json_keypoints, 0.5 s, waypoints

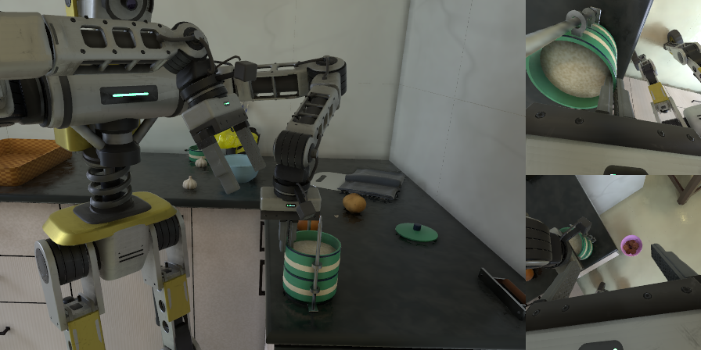R 421 31 294, 44 23 -87, 47 -88 0, 110. L 387 177 105, -11 11 -99, -68 -74 0, 4. Base. Camera 857 -356 478, -68 67 -31, 69 72 3
{"right": {"points": [368.6, 3.5, 398.4, 390.9, 88.7, 294.2, 451.8, -26.1, 294.4]}, "left": {"points": [401.0, 163.7, 223.9, 379.2, 167.8, 105.4, 395.3, 185.4, 105.4]}, "base": [0.0, 0.0, 0.000]}

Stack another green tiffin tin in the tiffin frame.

{"right": {"points": [368.2, 3.7, 398.4, 390.7, 88.8, 294.1, 451.6, -26.1, 294.5]}, "left": {"points": [400.7, 163.5, 223.3, 371.6, 159.5, 104.7, 402.6, 193.3, 104.9]}, "base": [0.1, 0.0, 0.000]}
